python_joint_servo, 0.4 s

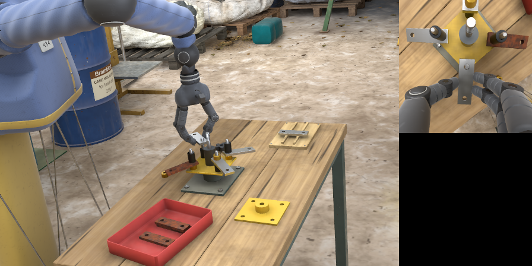R joints 105 33 -115 121 -71 1 -34, 631 -137 118, 1 -3 -100, -87 -49 1, 24, tips 0 -24 176, 15 23 177, -15 23 177. Torso joints 730. Base. Camera 975 -1810 816, -18 91 -37, 98 15 -12
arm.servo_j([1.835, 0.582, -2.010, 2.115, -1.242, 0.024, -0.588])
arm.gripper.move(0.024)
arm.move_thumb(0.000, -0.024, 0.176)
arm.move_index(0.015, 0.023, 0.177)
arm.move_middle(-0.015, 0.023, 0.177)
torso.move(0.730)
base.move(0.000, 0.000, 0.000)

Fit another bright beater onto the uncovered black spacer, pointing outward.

arm.servo_j([1.812, 0.579, -2.017, 2.108, -1.233, -0.001, -0.593])
arm.gripper.move(0.009)
arm.move_thumb(0.000, -0.005, 0.169)
arm.move_index(0.015, 0.007, 0.172)
arm.move_middle(-0.015, 0.007, 0.172)
